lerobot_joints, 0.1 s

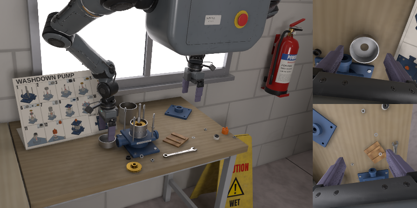R joints 70 53 -107 109 -62 -22 53, 362 -272 986, 0 -1 -100, -100 0 0, 94. L joints 60 18 -116 73 -48 -17 55, 403 125 843, 0 0 -100, 100 0 0, 94. Torso joints 646. Base. Camera -747 577 1570, 78 -47 -42, -48 -87 9
{"right_j1.pos": 70.3, "right_j2.pos": 53.1, "right_j3.pos": -107.3, "right_j4.pos": 109.4, "right_j5.pos": -62.1, "right_j6.pos": -21.9, "right_j7.pos": 52.7, "right_grip.pos": 100, "left_j1.pos": 60.5, "left_j2.pos": 18.4, "left_j3.pos": -115.9, "left_j4.pos": 73.3, "left_j5.pos": -48.5, "left_j6.pos": -17.4, "left_j7.pos": 54.9, "left_grip.pos": 100, "t1.pos": 646.2, "forward.pos": 0.0, "left.pos": 0.0, "turn_left.pos": 0.0}

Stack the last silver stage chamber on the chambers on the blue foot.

{"right_j1.pos": 70.3, "right_j2.pos": 53.1, "right_j3.pos": -107.3, "right_j4.pos": 109.4, "right_j5.pos": -62.1, "right_j6.pos": -21.9, "right_j7.pos": 52.7, "right_grip.pos": 100, "left_j1.pos": 58.9, "left_j2.pos": 17.1, "left_j3.pos": -116.2, "left_j4.pos": 70.0, "left_j5.pos": -46.9, "left_j6.pos": -16.9, "left_j7.pos": 53.4, "left_grip.pos": 100, "t1.pos": 646.2, "forward.pos": 0.0, "left.pos": 0.0, "turn_left.pos": 0.0}
